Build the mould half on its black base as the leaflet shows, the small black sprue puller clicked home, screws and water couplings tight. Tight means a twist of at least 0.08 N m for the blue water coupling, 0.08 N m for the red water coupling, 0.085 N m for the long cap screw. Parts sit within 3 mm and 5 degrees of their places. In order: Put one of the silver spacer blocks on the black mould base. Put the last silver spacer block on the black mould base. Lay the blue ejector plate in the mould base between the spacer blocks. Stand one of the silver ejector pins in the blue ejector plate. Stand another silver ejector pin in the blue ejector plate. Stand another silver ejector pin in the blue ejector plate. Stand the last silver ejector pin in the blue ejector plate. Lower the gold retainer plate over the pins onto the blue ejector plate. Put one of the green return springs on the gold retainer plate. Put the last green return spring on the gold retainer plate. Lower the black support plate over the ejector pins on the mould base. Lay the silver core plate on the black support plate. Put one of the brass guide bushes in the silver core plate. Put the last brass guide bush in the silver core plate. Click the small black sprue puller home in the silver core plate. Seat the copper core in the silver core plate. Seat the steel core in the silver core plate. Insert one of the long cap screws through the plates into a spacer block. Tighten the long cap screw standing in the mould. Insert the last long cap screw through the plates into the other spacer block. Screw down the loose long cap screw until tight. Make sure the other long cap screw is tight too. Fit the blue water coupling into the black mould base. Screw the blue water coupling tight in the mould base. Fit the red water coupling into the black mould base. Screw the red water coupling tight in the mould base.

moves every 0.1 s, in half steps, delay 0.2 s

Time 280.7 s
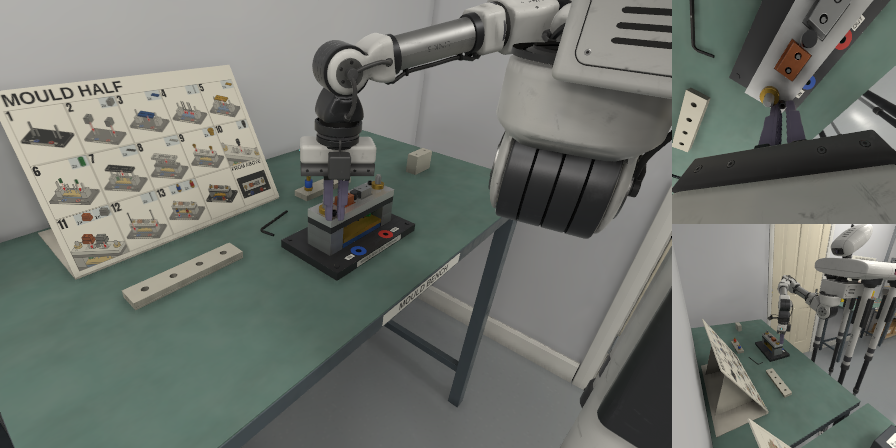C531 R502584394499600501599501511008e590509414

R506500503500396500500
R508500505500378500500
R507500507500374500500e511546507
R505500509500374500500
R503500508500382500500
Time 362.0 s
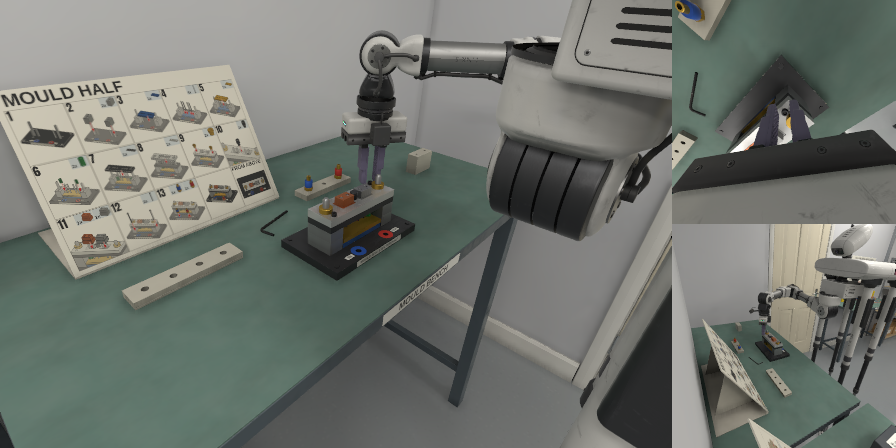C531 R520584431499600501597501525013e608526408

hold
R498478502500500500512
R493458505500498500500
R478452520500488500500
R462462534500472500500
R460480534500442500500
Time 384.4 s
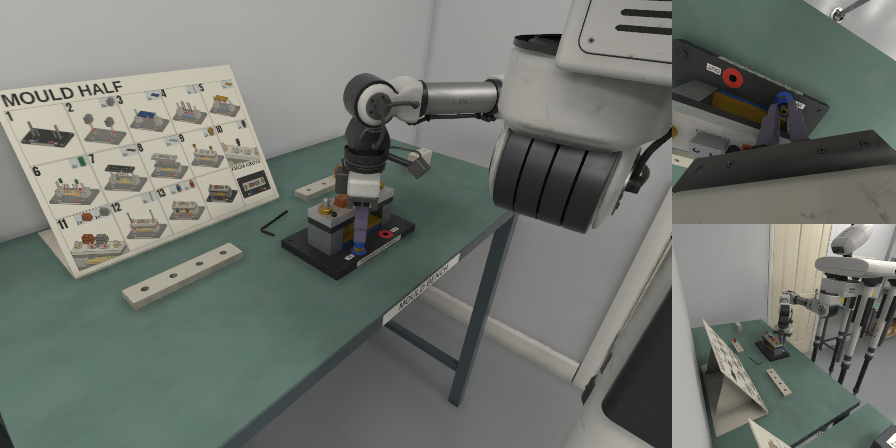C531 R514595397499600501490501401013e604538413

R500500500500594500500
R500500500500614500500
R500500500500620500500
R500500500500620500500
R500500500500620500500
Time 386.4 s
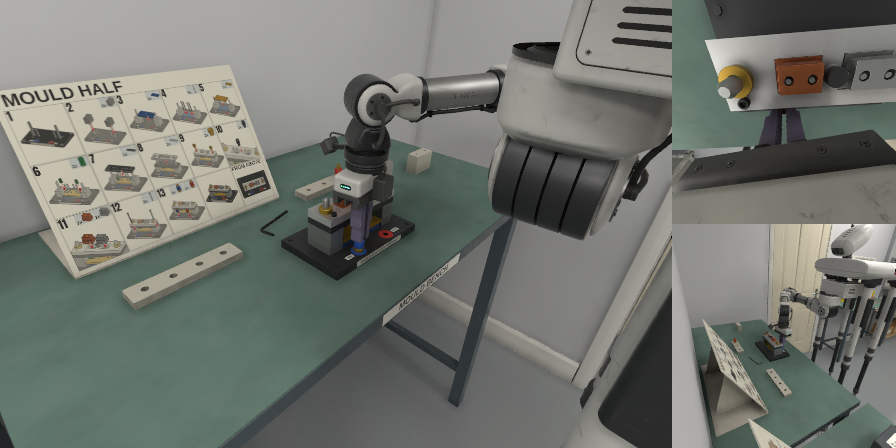C531 R514596397499600501573500569008e604531412

R498502502502620502500
R500502502502620500500
R500500502500620500500
R500500502500620500500
R500500502500612500500
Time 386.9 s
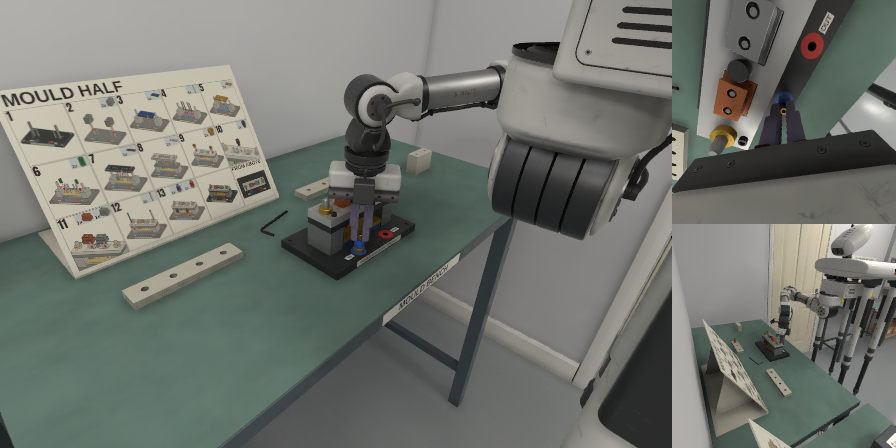C531 R514596397499600501598501481008e603529412

R500500502500572500500
R500500502502530500500
hold
hold
R500500502500500500510
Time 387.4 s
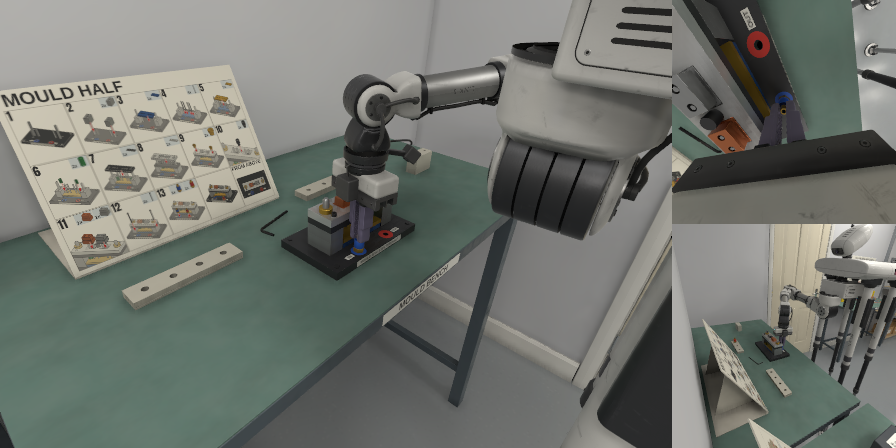C531 R514596397499600501559501419008e603527412

R498500502500498500505
R498500502502494500500
R498500502502482500500
R500500500500442500500
R500500498500402500500
R502500498500382500500
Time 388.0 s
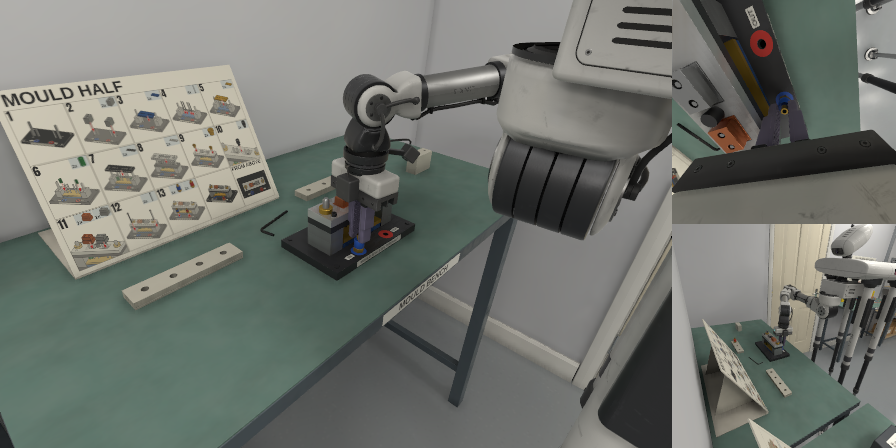C531 R514596397499600502566502425013e603527412

R500500500500378500500
R500500500500376500500e500514500
R500500500500376500500
R500500500500376500500
R500502500500376500500
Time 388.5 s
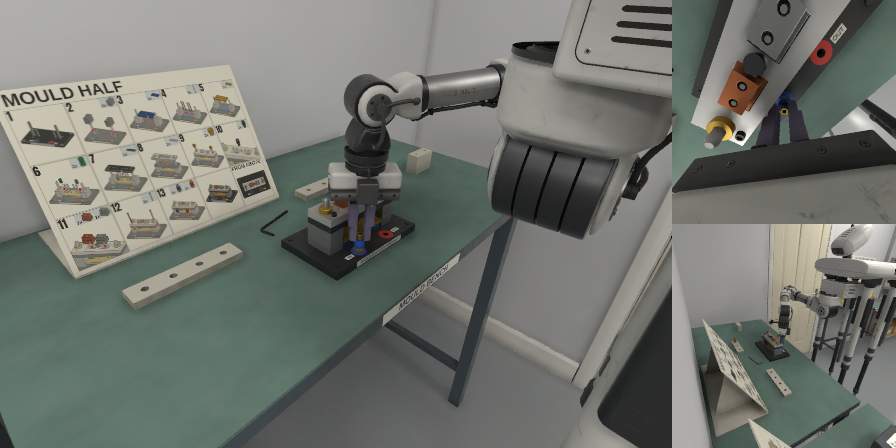C531 R514596397499600501595501530013e604529412

R500500498500376500500
R500500500500376500500e498508500
R500500500500376500500
R500500500500378500500
R500500500500378500500
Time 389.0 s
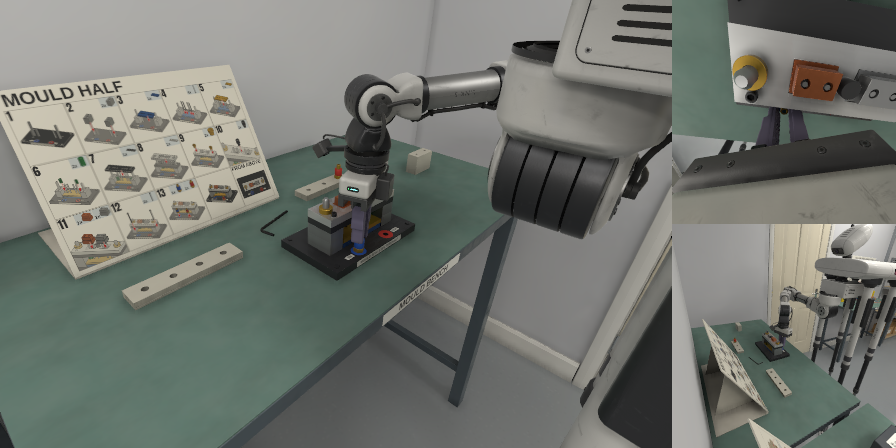C531 R514596397499600500527500596013e604530412

R500500500500376500500
R500500500500376500500e496512502
R500500500500376500500
R500500500500376500500
R500500500500376500500
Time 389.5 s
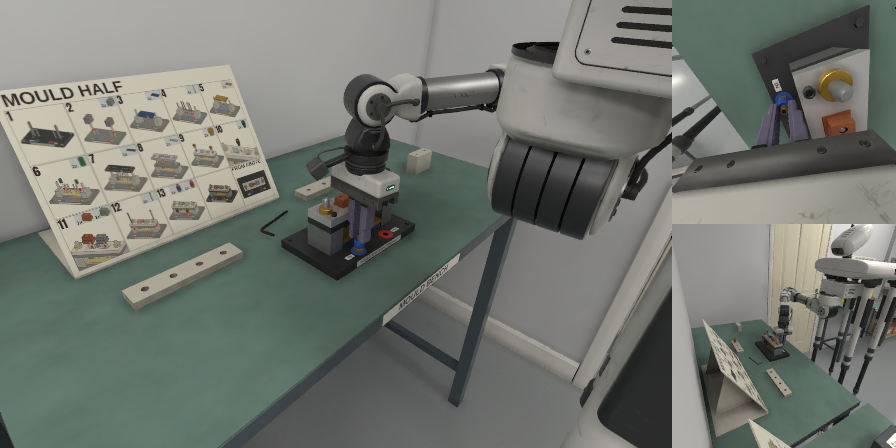C531 R514596396499600500427499569013e604531412

R500500500500376500500
R500500500500376500500
R500500500502378498500
R500500500500378500500e496510502
R500500500500376500500
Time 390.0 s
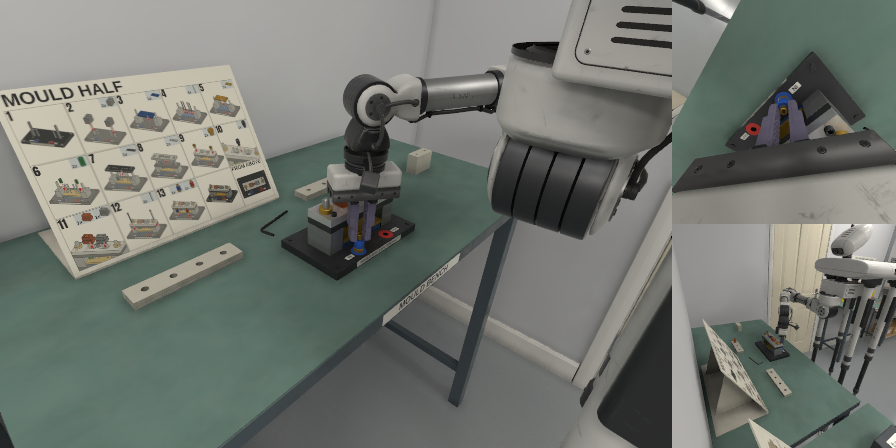C531 R514596397499600500406500467013e603532412

R502500500500384500500
R502500500502424500500
R500500500500470500500
hold
hold
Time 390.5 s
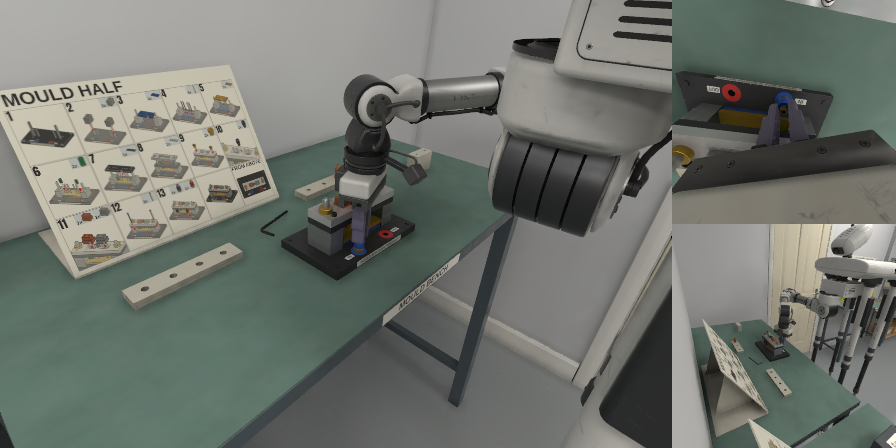C531 R514596396499600501465501406013e604533412

R500500502500502498487
hold
R498500502500506500500
R500500500500518500500
R500498500500556500500
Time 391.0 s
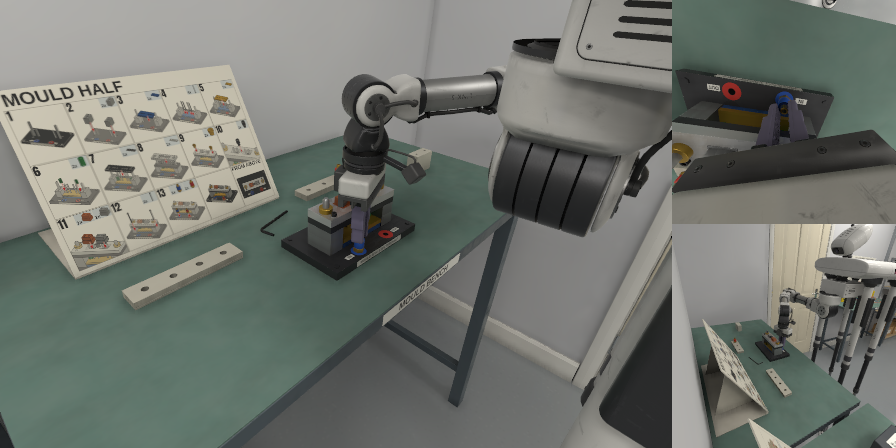C531 R514596397500600501465501407013e603533413

R500494500500594500500
R500494500500616500500e504496498
R500494500502620500500
R500494498500620500500
R500494498500620500500e500496500
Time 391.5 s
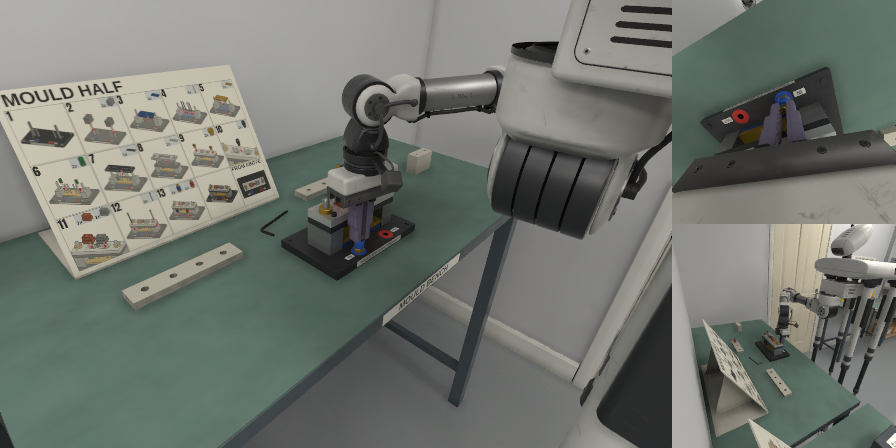C531 R514596397500600500414500450008e603532413

R500494498500622500500
R498494498500622500500
R498494498500622500500
R498494498502620502500
R498494500502620502500
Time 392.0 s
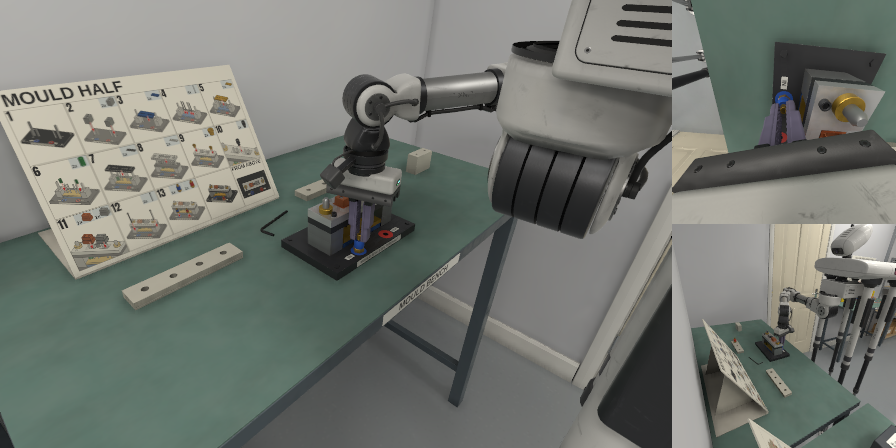C531 R514596397500600500420500561008e603530412

R496494500500622502500e502496498
R496494500500622500500
R498494500500622500500
R498494500502622500500
R500494500502622502500e504494496
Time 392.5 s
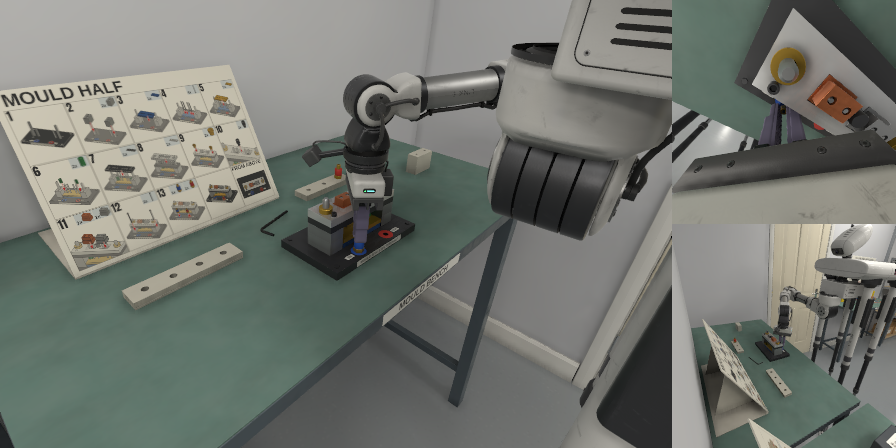C531 R514596397500600500504500600008e603529412

R500496500500622500500
R500496500500622500500
R500496500500620500500
R500496500500614500500e498494500
R500498498500576500500
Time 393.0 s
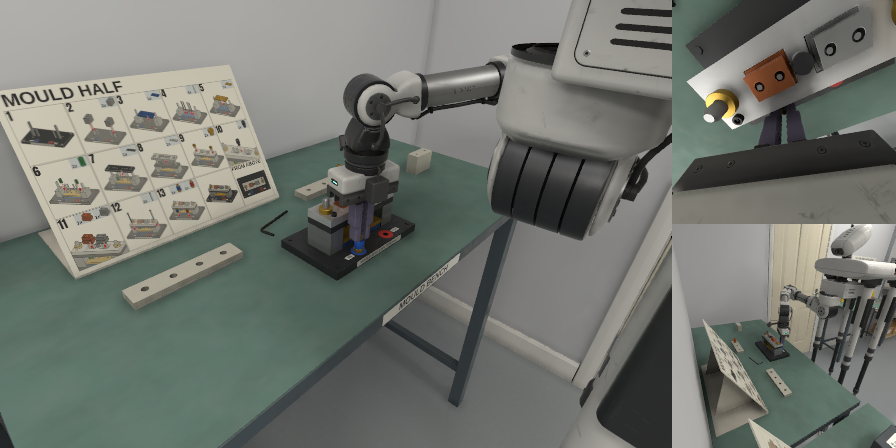C531 R514596397499600501594501535009e603526412

hold
R498498498
hold
R498498498500500502510
R498498498500500502505
hold
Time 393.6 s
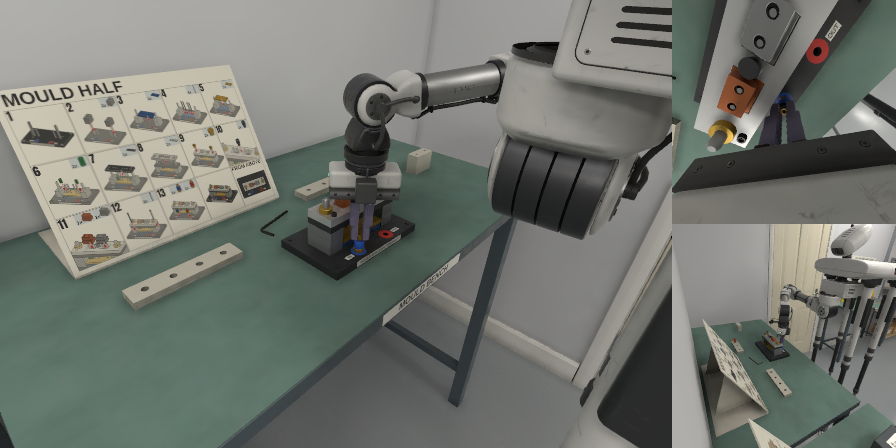C531 R514595397499600502600501502008e603526412

hold
hold
hold
hold
hold
hold
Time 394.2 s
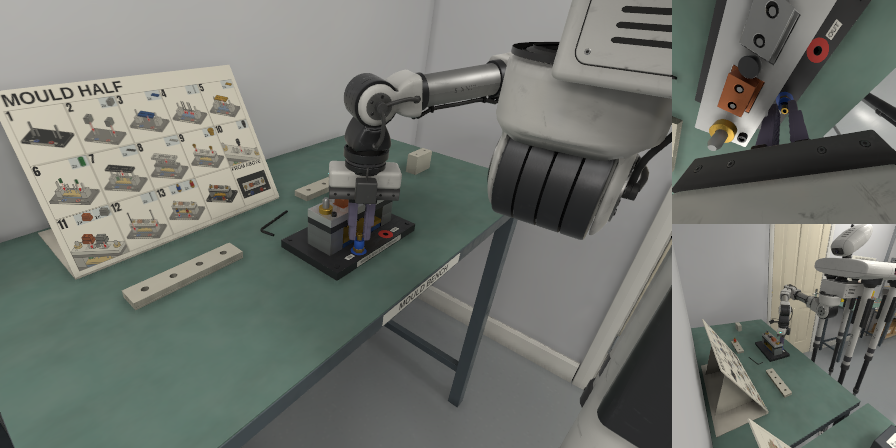C531 R513595397499600501600501502013e603526412

hold
hold
R502500500500480498500
R502500500500458498500
R500500500500432500500
R500500500500414500500
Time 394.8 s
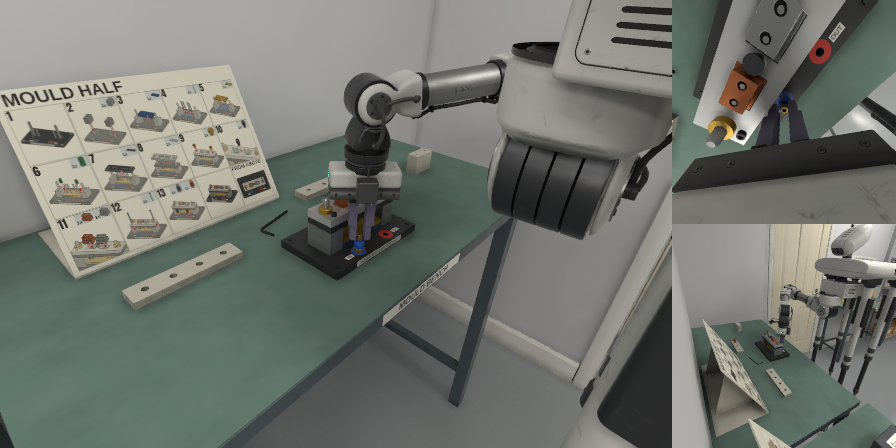C531 R514595397499600501599501516013e603526412

R500500500500404500500
R500500500500402500500
R500500500500400500500
R500500500500408500500e502512500
R500500500500440500500
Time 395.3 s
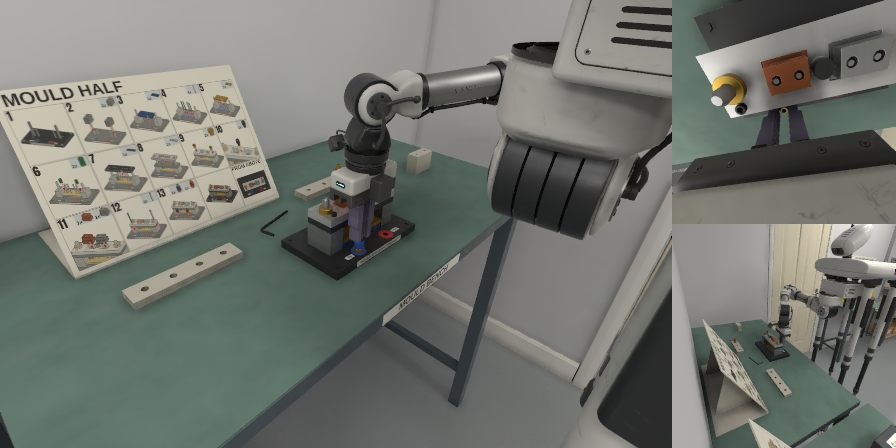C531 R514595397499600501563500578013e603527412

hold
R500500500500496500500
hold
R500500500500500500511
hold
hold
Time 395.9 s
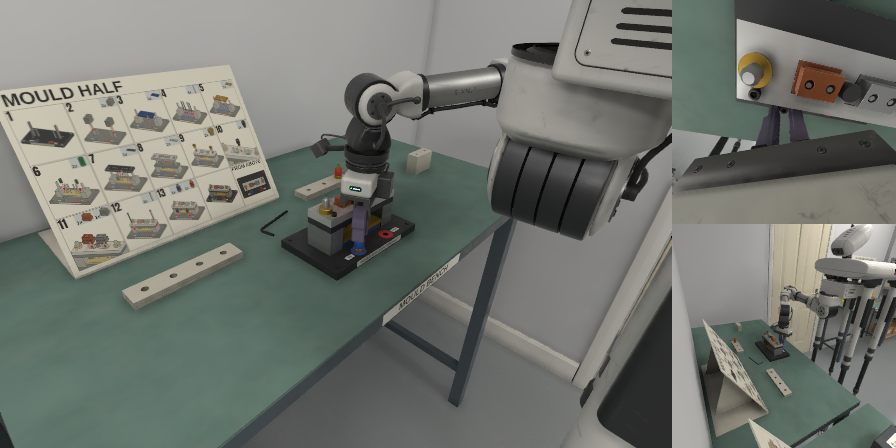C531 R514595397499600501532500595013e604528412

R498500500
hold
hold
hold
R500504500
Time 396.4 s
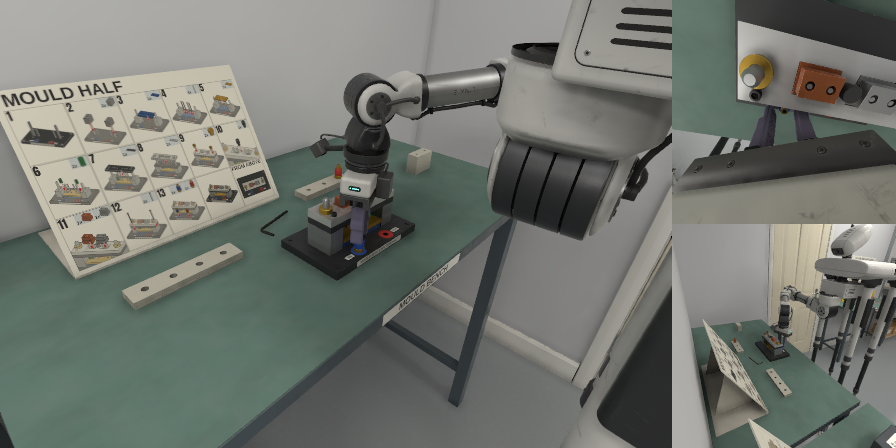C531 R513595397499600501532500595024e603528412

R500508500
R500514500
R500516500
R500514500
hold
R500502500
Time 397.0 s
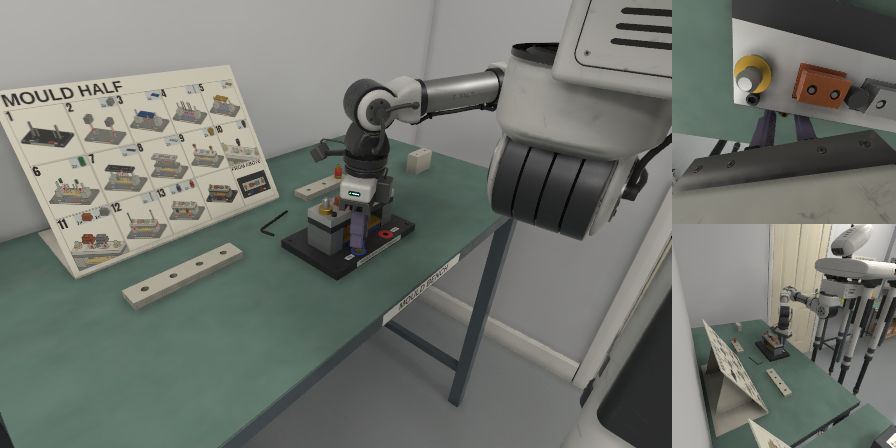C531 R514598397499600501532500595024e603529412

hold
hold
R502500500498502500476
hold
R500500500500504500500
R500500500500510500500
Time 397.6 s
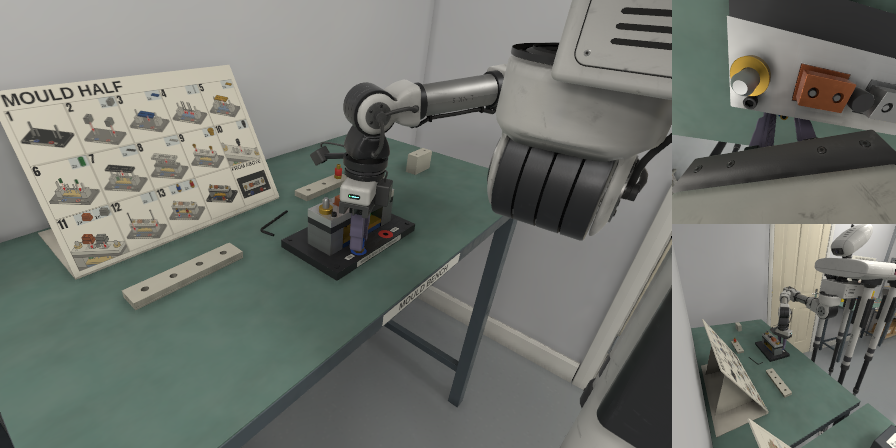C531 R514599397499600500532500595024e603530412

R500500500500524500500
R500500500500538500500
R500500500500548500500
R500500500500554500500
R500500500500556500500
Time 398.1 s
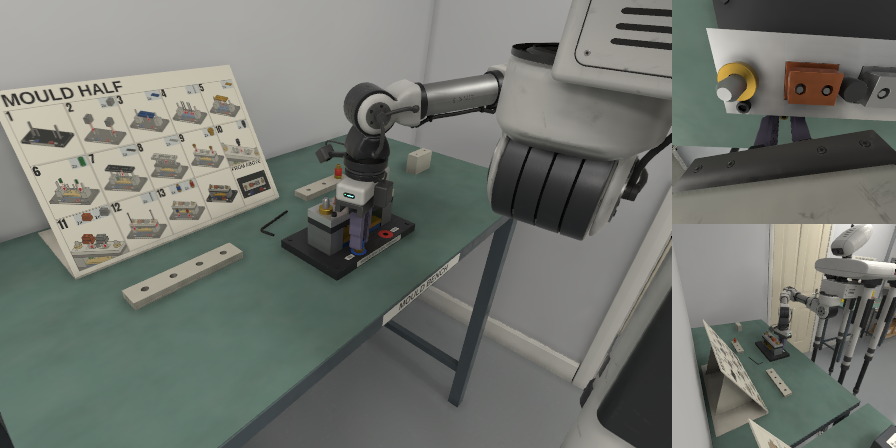C531 R514599397499600500553500585016e603530412

R500500500500556500500e502506500
R500500500500556500500
R500500500500552500500
R500500500500534500500
hold
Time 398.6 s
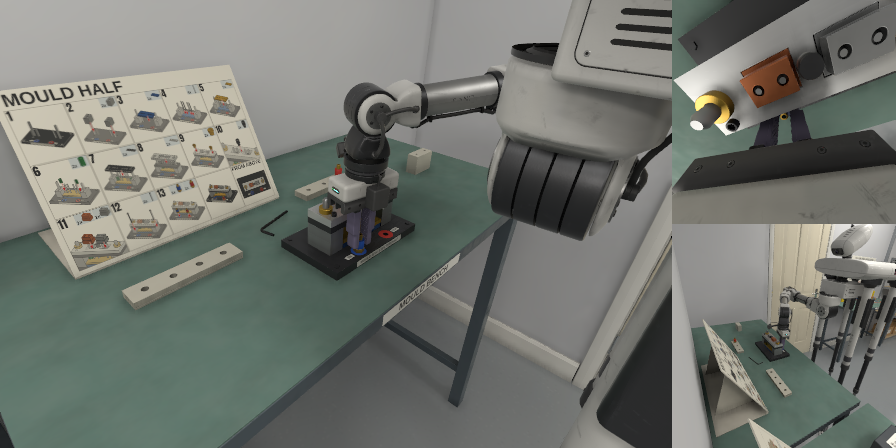C531 R514599397499600501586500550016e603530412

R500500500500504500500
hold
hold
R500500500500500500510
R500500500500500500508
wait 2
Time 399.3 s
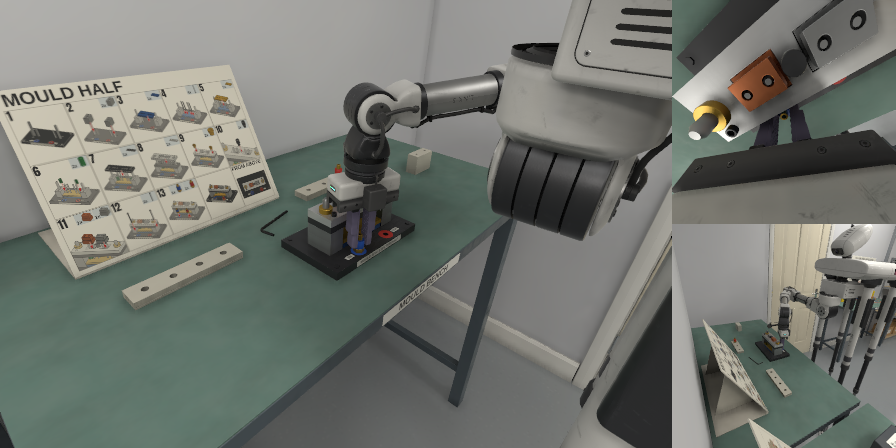C531 R514599397499600501589500545016e603530412

hold
hold
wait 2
R500478500
R500452500
R500424500
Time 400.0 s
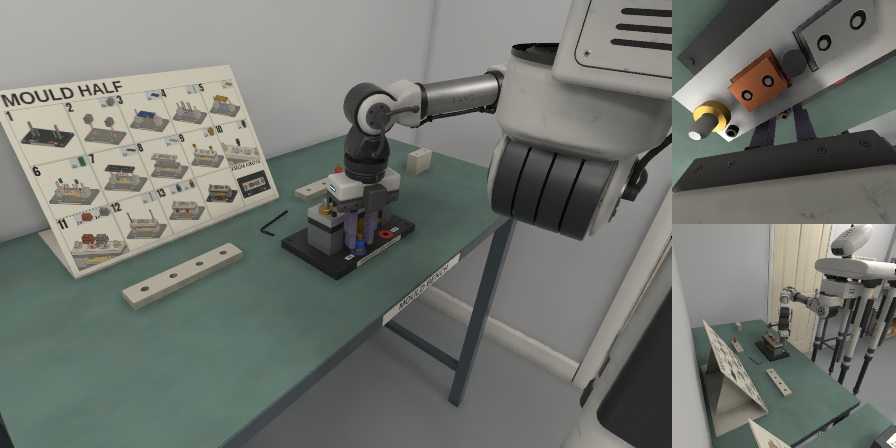C531 R514598397499600501589501545024e603530412

R500410502500498500500
R498414518500488500500
R496430536500474498500
R494464562498454498500
R492494582498436500500
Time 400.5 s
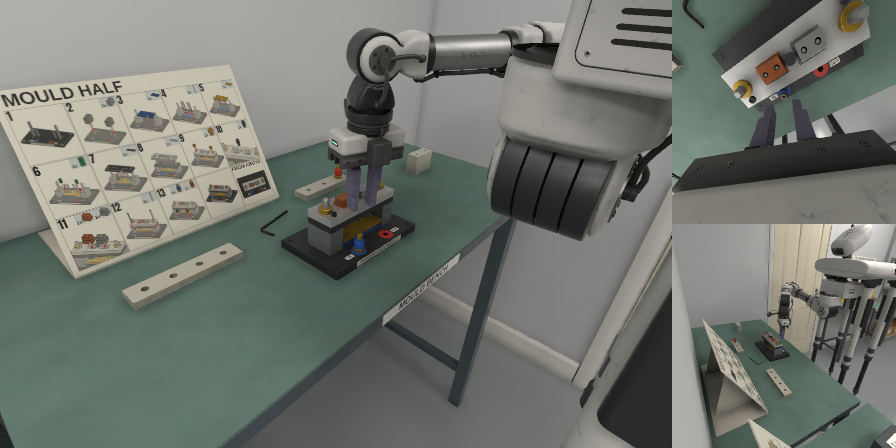C531 R514579399499600502587501550024e604521410

R490512595498426500500
R490516599500424500500
R490516599502424500500
R490516597502424500500
R490516599502422500500
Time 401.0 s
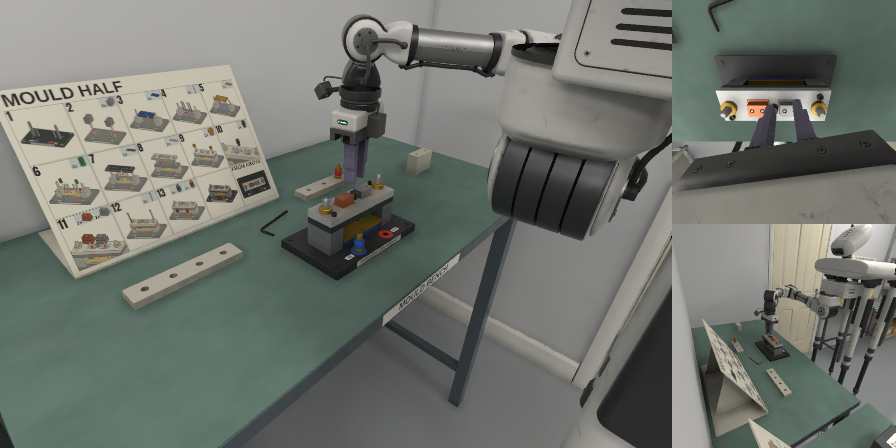C531 R511578423499600500539500592024e602528413

R490516599500422500500
R490516599500424500500
R490516599502424500500
R490516599502424500500
R490516599502424500500
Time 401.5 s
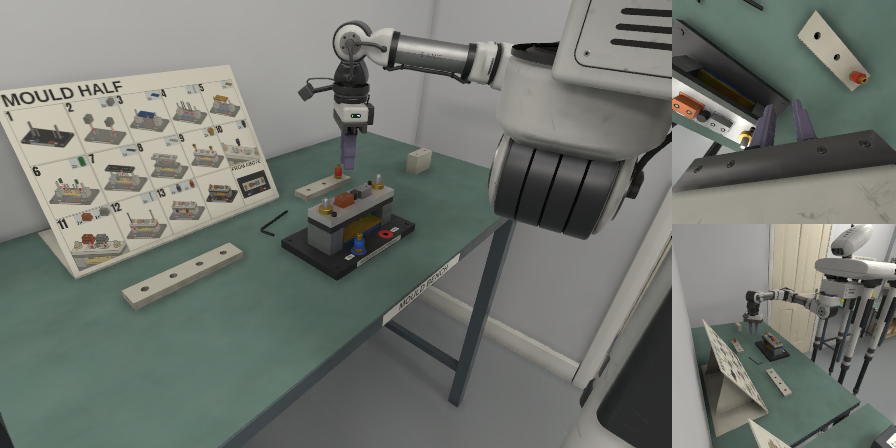C531 R509582445499600499479501598024e596532417

R490516599502424500500
R490516595502426500500
R492516578502438500500
R494516556502454500500
R497520532502474500500
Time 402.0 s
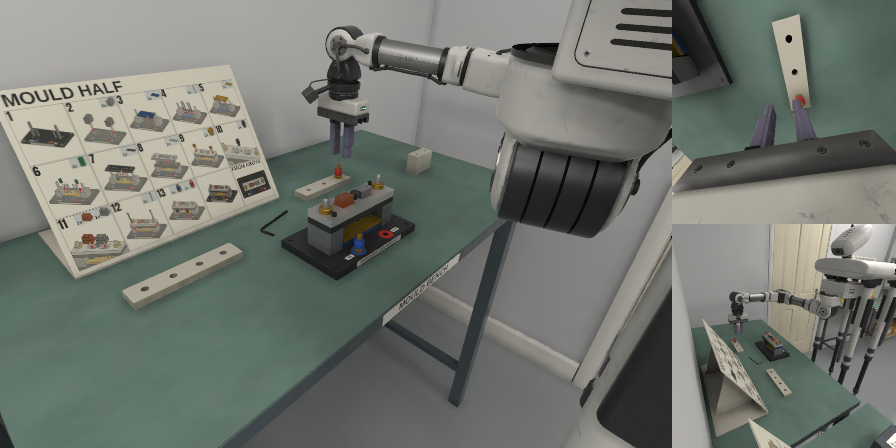C531 R506586472500600499420500561024e582535423

R496522516
R499516506
R500506502
R500500500500500500500
R500500500
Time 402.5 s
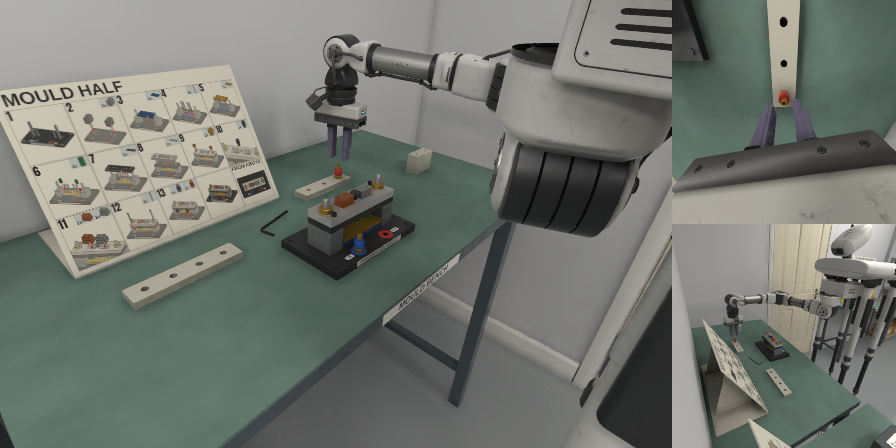C531 R505590476500600500414500551024e580536423

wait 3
R502516500
R502532500
R502534500
R500524500500500502500
R500512500
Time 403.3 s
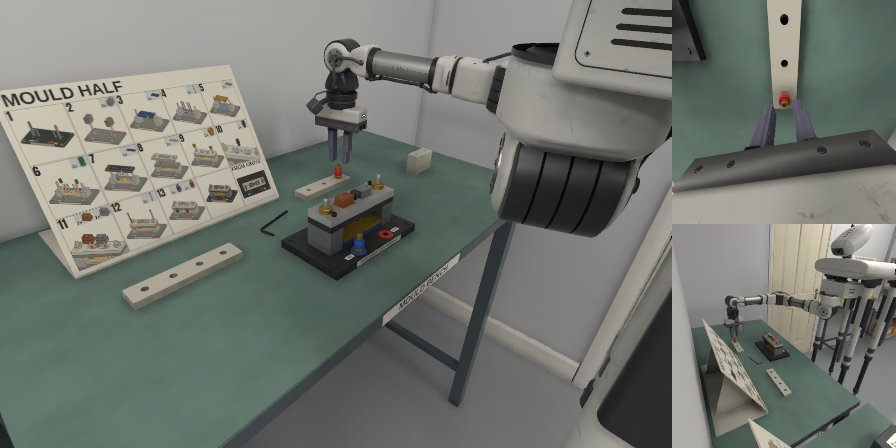C531 R506593476500600500414500551024e580538423

hold
hold
R500500500500500500476
hold
hold
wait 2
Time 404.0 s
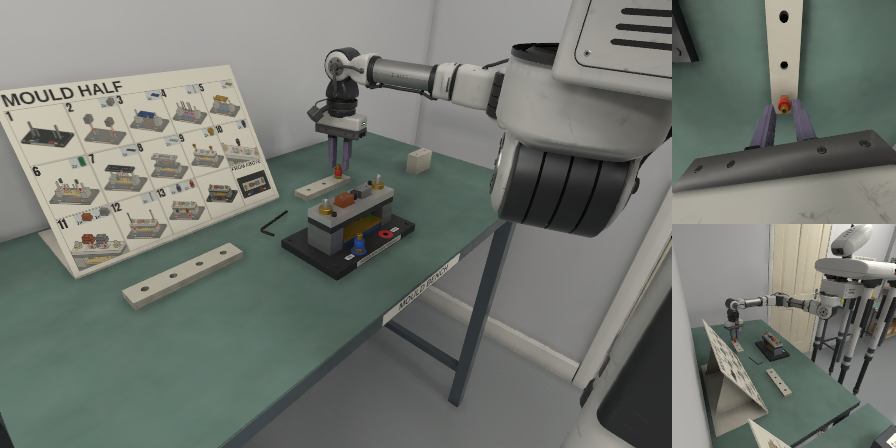C531 R506596476499600500414499551024e580540423

hold
hold
hold
R500478500
R502452496e504484498
R508426481
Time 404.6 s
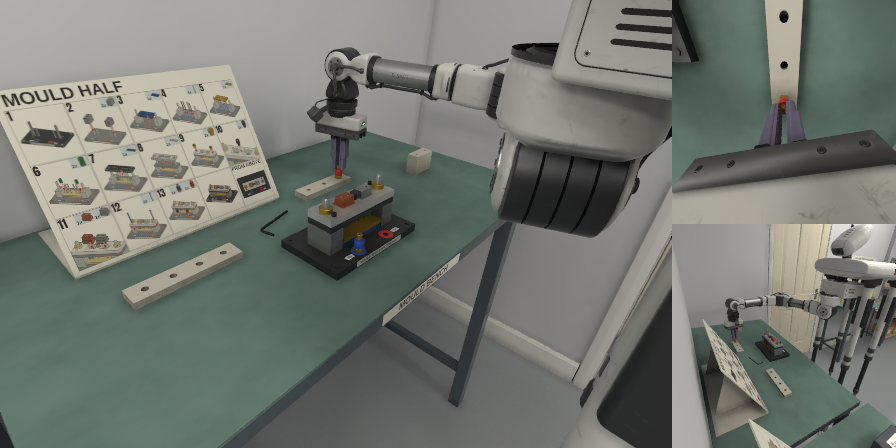C531 R506596476499600500414499551008e580540423

R512420463500496500500
R515434451500470500500
R520456444500442500500
R524466428500426500500
R529466411500424500500
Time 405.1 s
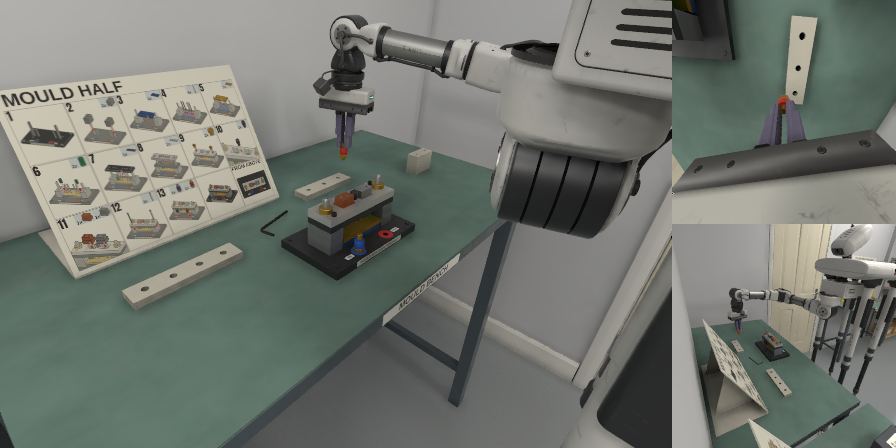C531 R508579468499600500408499539008e585533421

R534464401500424500500e564476466
R537464399498424500500e562464462
R535464399498422500500e558470462
R533466399498422500500e550484465
R533464399500424500500e553470457
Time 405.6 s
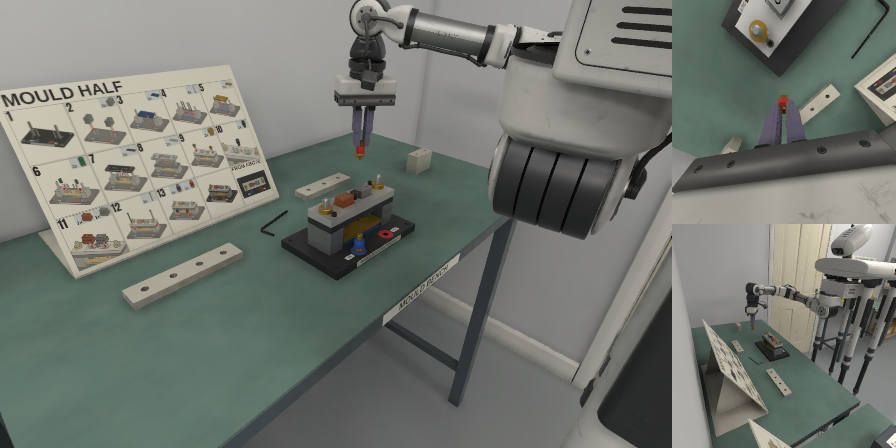C531 R517570445498600501404499473008e600527414

R534466401500424500500e549472457
R532476409498424500500e544492464
R526492422498426502500
R518526440498444500500
R515560453500466500500
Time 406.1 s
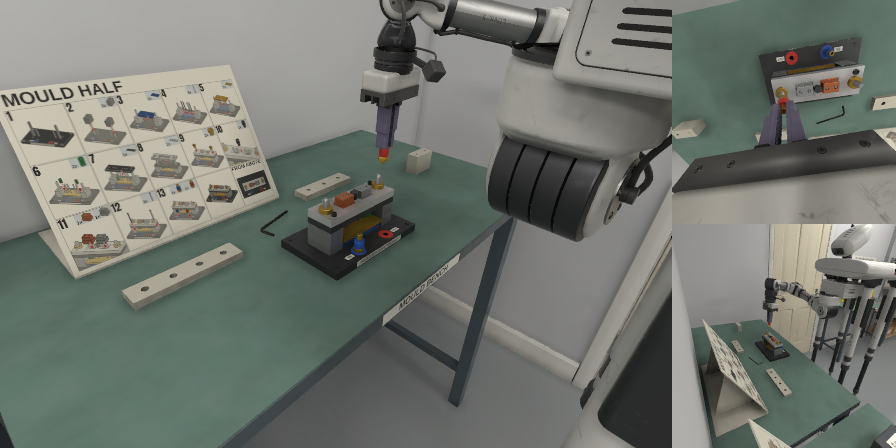C531 R526563419498600501447500415008e614524403

R509588469500484500500
R506602481
R503598490
R503584494
R500560498
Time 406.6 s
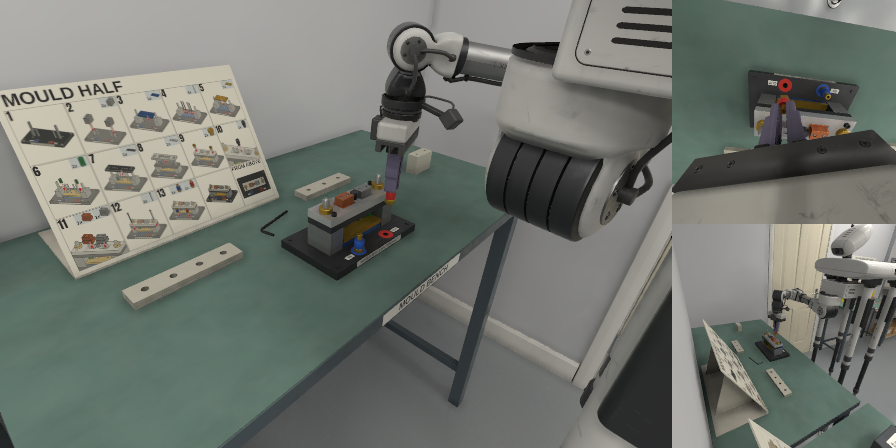C531 R528582412498600501462500408008e618534400

R500540498
R500520500
hold
hold
hold
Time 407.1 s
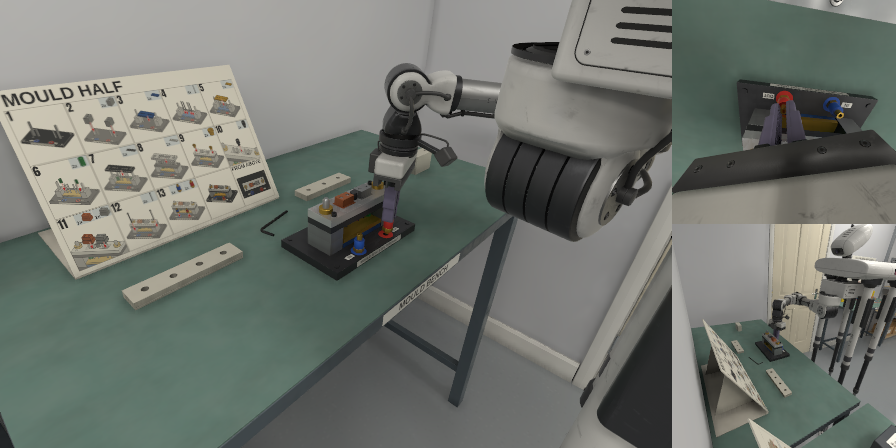C531 R528594411498600501461500408008e620542399

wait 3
R496500500498500500500
R494502501496500498500
R496504502
R500504500
R500504498
R500504500
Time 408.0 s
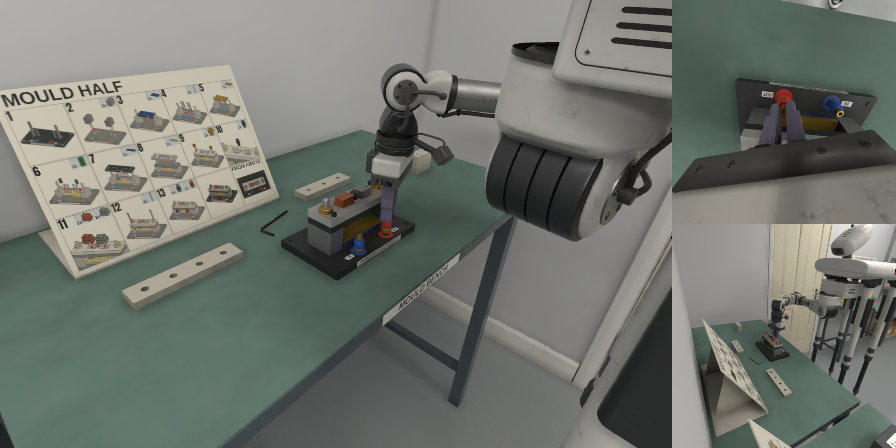C531 R527594412499600499461499408008e618542401

R500504500
hold
hold
R500502500500518500500
R500504502502542498500
R500504500502576498500
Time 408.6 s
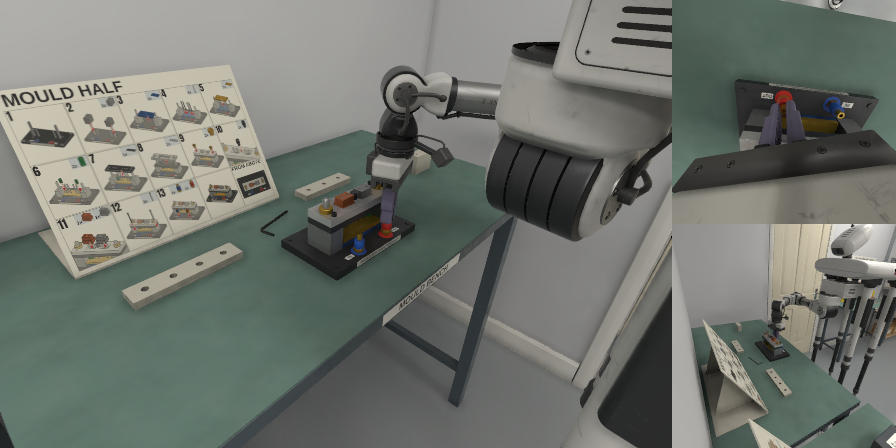C531 R528595411499600499462499408008e618542401

R500504500500602498500
R500502500500614498500e500502502
R500502500500616500500
R498502500500618500500
R498502500500618500500
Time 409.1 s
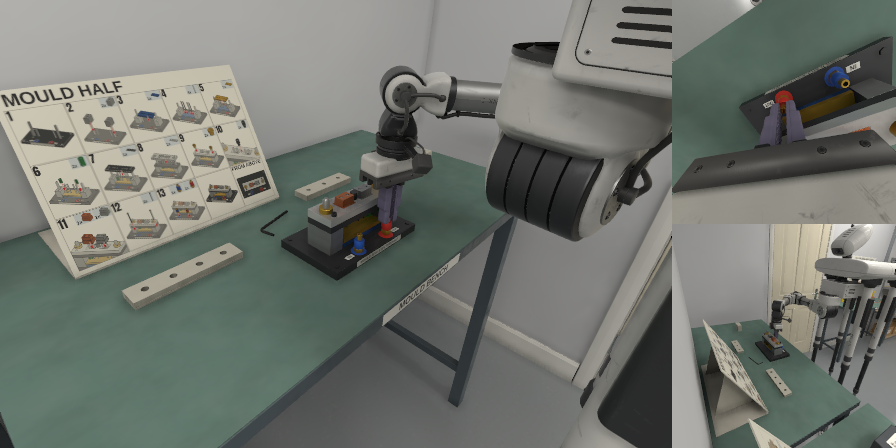C531 R528595411500600500412500452008e618541401

R498502500500618500500e500506500
R498502500500616500500
R498502500498616500500
R498502500498618500500
R498502500500618500500
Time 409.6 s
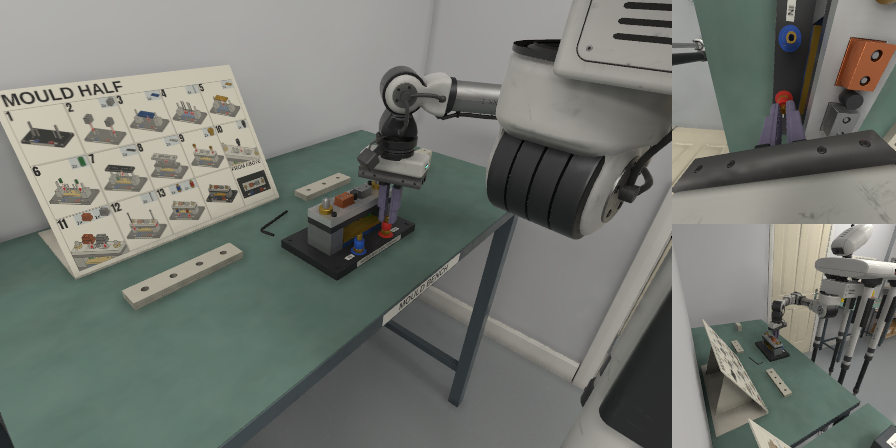C531 R528595411500600500420500560008e618541401

R498502500500616500500
R498502502500616500500e500506500
R498502502500616500500
R498502502500618500500
R498502502500618500500
